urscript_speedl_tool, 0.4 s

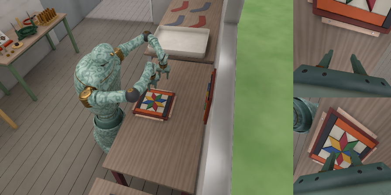R -55 1109 1102, 0 100 -1, 89 0 46, 43. L 42 1153 1274, 0 100 0, -96 0 30, 56. Base. Camera 1242, -7 74 67, 100 9 0

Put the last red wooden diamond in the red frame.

speedl(in_tool([-0.003, -0.027, -0.014, -0.01, -0.02, 0.02]), a=5) # right
rq_move(62) # right
speedl(in_tool([-0.001, 0.001, 0.002, -0.02, 0.00, 0.00]), a=5) # left
rq_move(32) # left
set_base([0.000, 0.000, 0.000])
